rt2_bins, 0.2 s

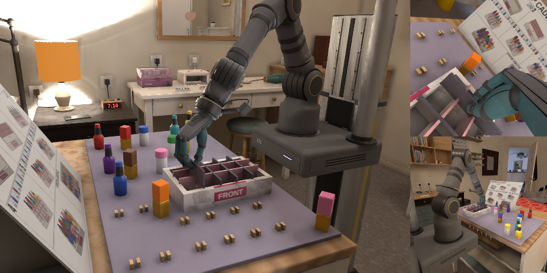R 519 212 85, -4 3 -100, 99 14 -3, 0, tips 13 33 104, 17 45 104, 4 44 103. Base. Camera 767 843 377, -38 -87 -32, -92 39 2

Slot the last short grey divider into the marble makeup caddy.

0 128 128 128 128 128 128 255 128 130 127 128 128 128 128 128 128 128 128 128
